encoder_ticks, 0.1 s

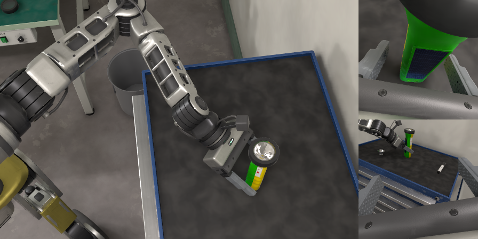R joints 32 20 9 136 -90 83 -30, 362 -95 1194, 33 94 -9, 89 -28 36, 110. L joints -35 88 29 118 -137 42 54, 501 427 1015, 83 9 -55, 11 -99 0, 82. Torso joints 411. Camera 606 36 1941, -31 37 -88, 79 61 -2
2408,2272,2146,3593,1022,2992,1703,110,1651,3047,2379,3389,486,2530,2664,82,411

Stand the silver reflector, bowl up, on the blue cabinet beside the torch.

2406,2272,2147,3594,1022,2992,1703,110,1637,3024,2412,3404,495,2549,2639,82,411
